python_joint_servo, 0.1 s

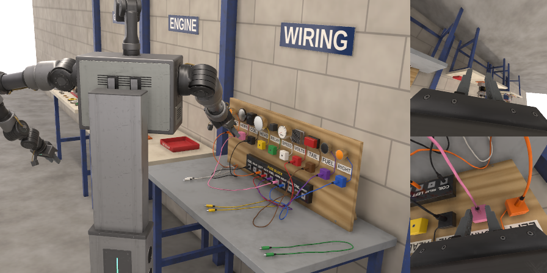R joints 55 8 -38 40 16 -74 60, 774 -352 213, 38 -52 -76, 81 59 0, 30. L joints 19 84 -84 110 20 -14 70, 383 487 137, 69 -18 -71, 26 97 0, 30. Torso joints 937. Base. Camera -1596 -483 865, 95 12 -27, 13 -99 3
right.servo_j([0.952, 0.144, -0.662, 0.698, 0.279, -1.288, 1.055])
right.gripper.move(0.030)
left.servo_j([0.325, 1.458, -1.467, 1.923, 0.347, -0.252, 1.219])
left.gripper.move(0.030)
torso.move(0.937)
base.move(0.000, 0.000, 0.000)

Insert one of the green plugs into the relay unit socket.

right.servo_j([0.925, 0.167, -0.687, 0.818, 0.313, -1.376, 1.040])
left.servo_j([0.324, 1.459, -1.468, 1.924, 0.348, -0.253, 1.219])
base.move(0.000, 0.000, -0.001)
